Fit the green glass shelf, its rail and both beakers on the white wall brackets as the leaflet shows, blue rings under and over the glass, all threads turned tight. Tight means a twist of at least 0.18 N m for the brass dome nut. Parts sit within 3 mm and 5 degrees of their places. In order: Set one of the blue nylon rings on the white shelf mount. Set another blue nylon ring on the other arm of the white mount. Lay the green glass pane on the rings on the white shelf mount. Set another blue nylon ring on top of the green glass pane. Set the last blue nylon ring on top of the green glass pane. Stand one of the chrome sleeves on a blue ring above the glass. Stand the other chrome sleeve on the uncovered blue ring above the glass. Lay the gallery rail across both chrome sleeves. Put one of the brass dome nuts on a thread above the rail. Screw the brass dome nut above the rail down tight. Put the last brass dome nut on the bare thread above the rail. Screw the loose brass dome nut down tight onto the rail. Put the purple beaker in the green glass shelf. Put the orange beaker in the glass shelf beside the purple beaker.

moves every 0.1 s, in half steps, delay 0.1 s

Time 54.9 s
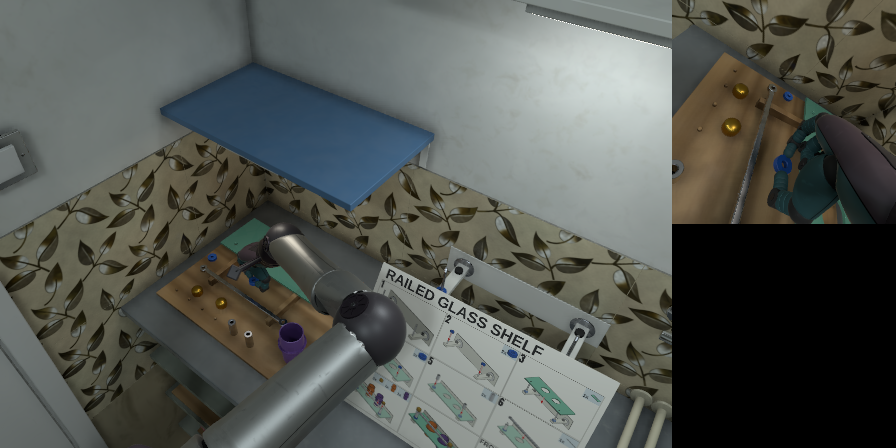C543 R456728448500600500439500579009t518530606i518563608m507545563r490543556l478542551e509645355

R574424419499550502500
R569426420499552502500
R567428421498552499500t499502499i501494497
R564426422498552499500
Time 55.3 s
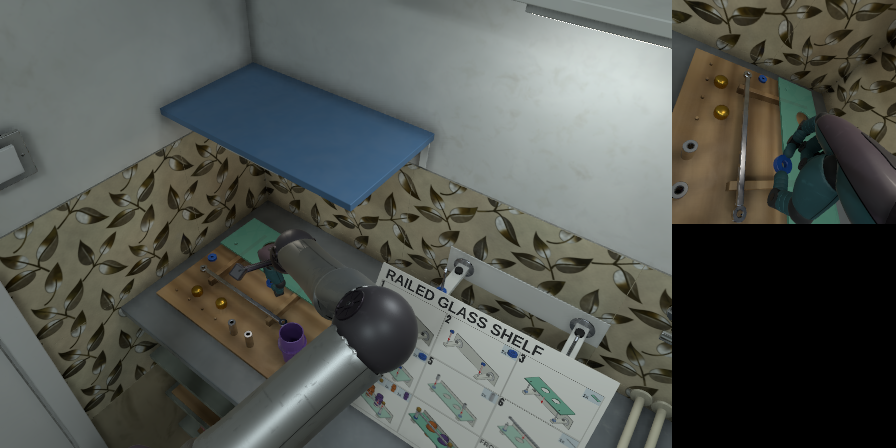C543 R467716436500600501462499593009t518530606i518563608m507545562r490543556l478542551e509625340

R563426424498550499500
R565426427500550500500
R566426429500550500500
R570428431500552500500e426422418
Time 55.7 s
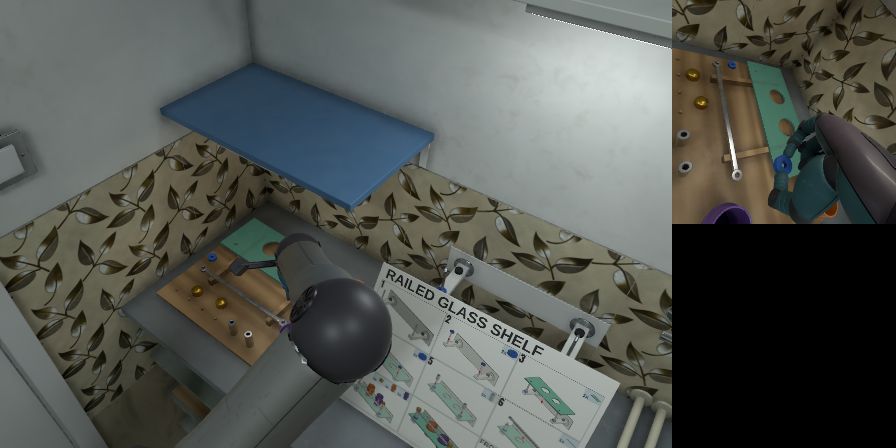C543 R477705425500600501488499599009t518530606i518563608m507545562r490543556l478542551e499606327

R573428434500552500500
R577430435498550499500
R580430438498550499500
R584430440498550499500
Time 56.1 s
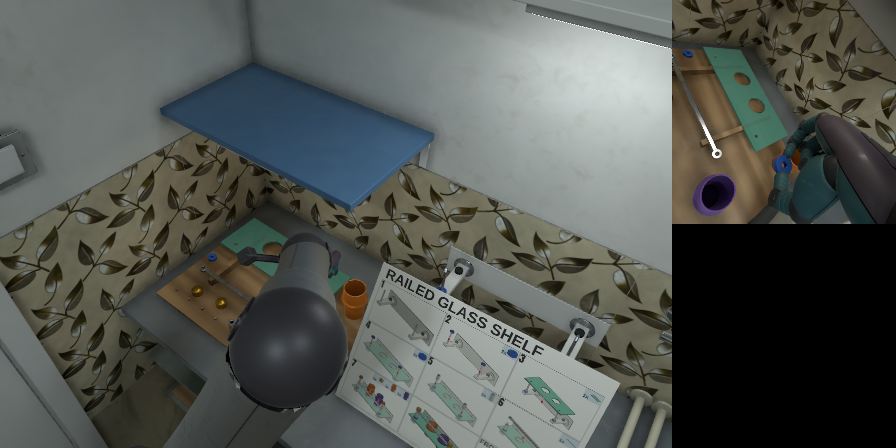C543 R488694415500600501516499599009t518530606i518563608m507545562r490543556l478542551e487595314

R589434443500552500500
R592436445500552500500
R598438448500550500500
R603440452500550500500
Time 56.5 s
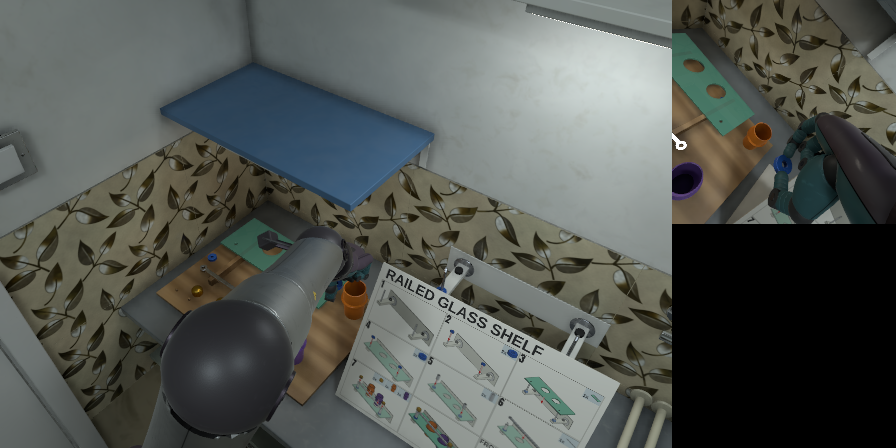C543 R502684407500600500542500591009t518530606i518563608m507545562r490543556l478542551e476589306

R606444453500550500500e471490486
R610448457500552500500
R615452459498552499500
R618456462498552499500
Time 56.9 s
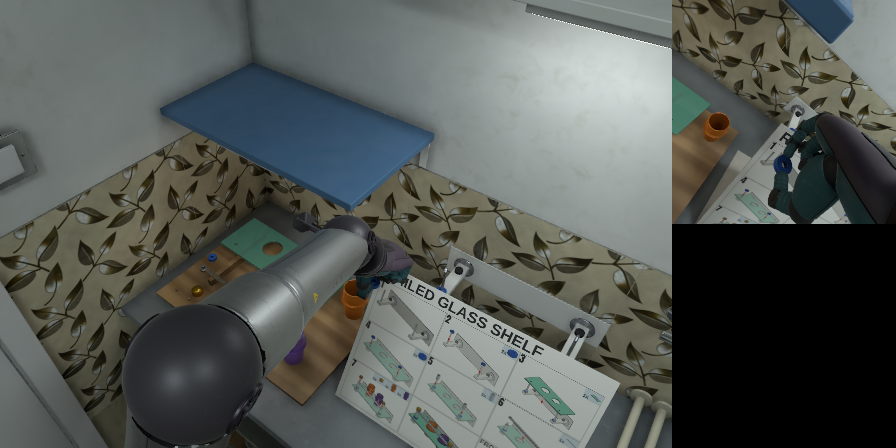C543 R518676400499600501565500576009t518530606i518563608m507545562r490543556l478542551e471587303

R620460464498550499500
R622466465500550500500
R623472467501550498500
R624478470501552498500e547520524
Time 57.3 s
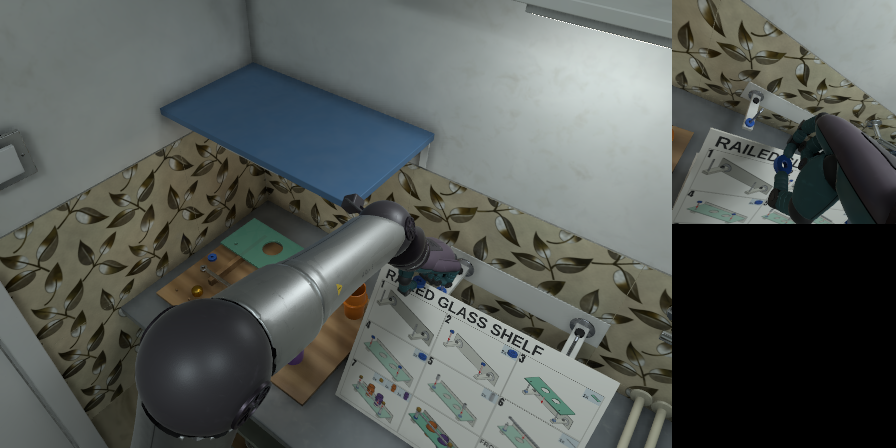C543 R537670395499600500583501556009t518530606i518563608m507545562r490543556l478542551e472587305

R625482472501552498500
R625488474500552500500
R625496474498552499500
R622502476498550499500
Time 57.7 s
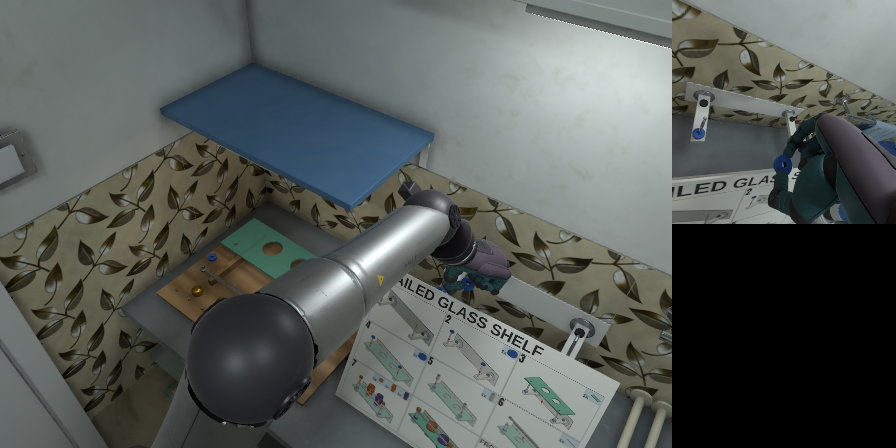C543 R556667391499600500595501532009t518530606i518563608m507545562r490543556l478542551e480591309

R620508477499550497500
R617514478501550498500
R615522479501552498500e569558553
R610528480501552498500e570566555
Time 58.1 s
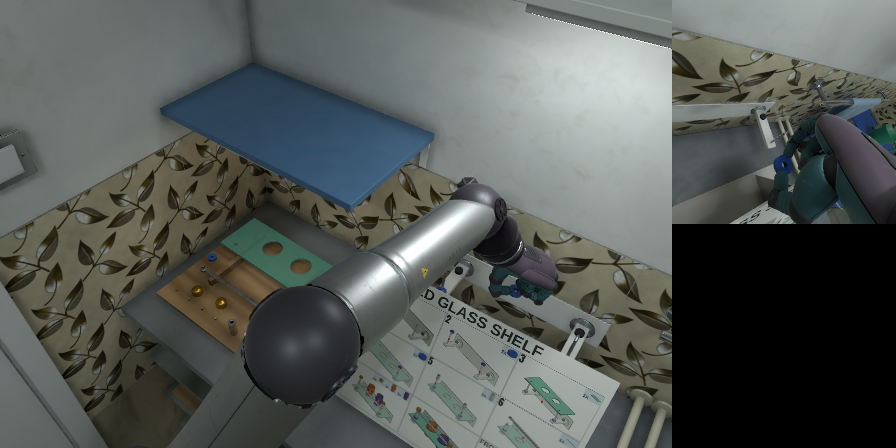C543 R575669388499600500600501506009t518530606i518563608m507545562r490543556l478542551e490597316

R606536481499552497500e571572560
R601544481499550497500
R595552481499550497500
R586560483500550500500
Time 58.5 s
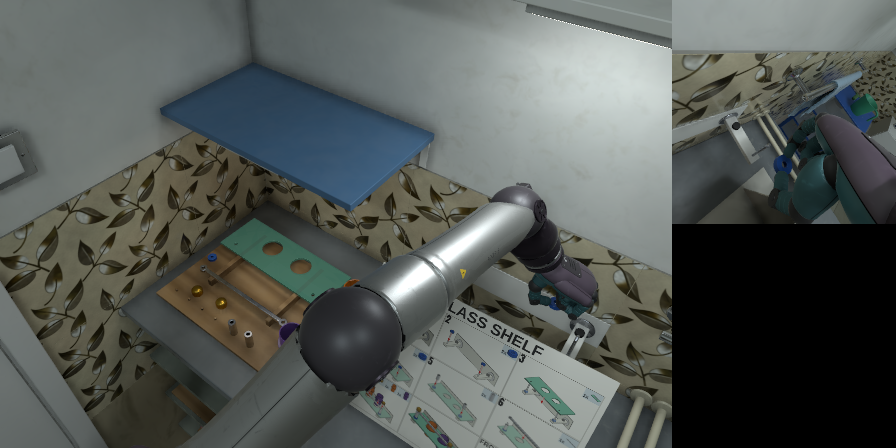C543 R592674385500600500598501479009t518530606i518563608m507545562r490543556l478542551e500607325

R571566484500544500500
R553568486500536500500
R533560490499524497500
R515546492
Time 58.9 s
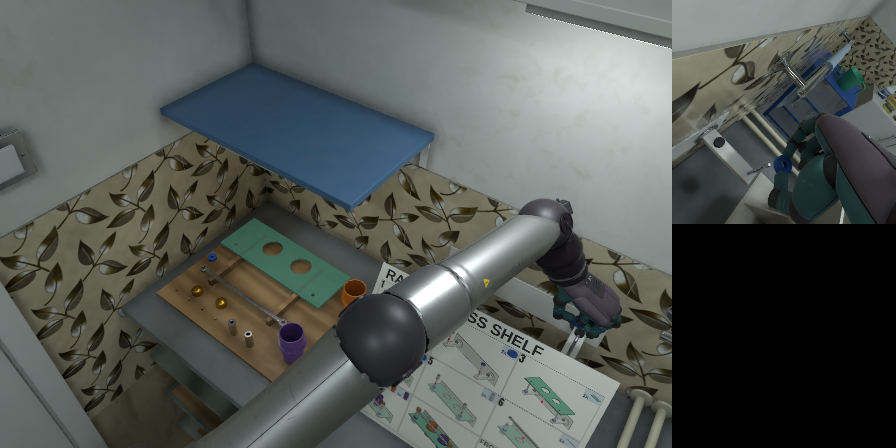C543 R603685383499600500590501457009t518530606i518563608m507545562r490543556l478542551e509620333

R505528497
hold
R498504499
hold
